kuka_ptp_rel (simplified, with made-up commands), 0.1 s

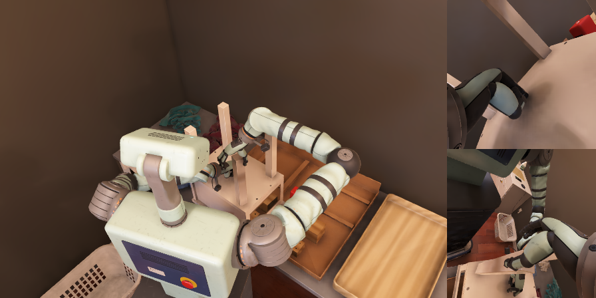R joints 88 51 -69 107 148 -78 -26, 345 -23 488, 1 1 -100, -46 89 1, 59, tips 13 4 104, 18 76 105, 3 76 105. L joints 38 36 -58 98 17 -43 65, 511 48 243, 36 -22 -91, -78 46 -42, 0, tips 18 -37 68, 14 -43 105, 5 -37 62. Torso joints 419. Base. Camera -427 -367 1373, 65 32 -69, 36 -93 -9

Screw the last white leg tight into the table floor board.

R: PTP_REL {A1 -0.05, A2 -1.25, A3 -0.05, A4 -3.36, A5 0.78, A6 -1.66, A7 -1.28}
R: GRIP(59.9)
L: PTP_REL {A1 -0.01, A2 0.00, A3 0.01, A4 0.06, A5 -0.01, A6 -0.06, A7 0.01}
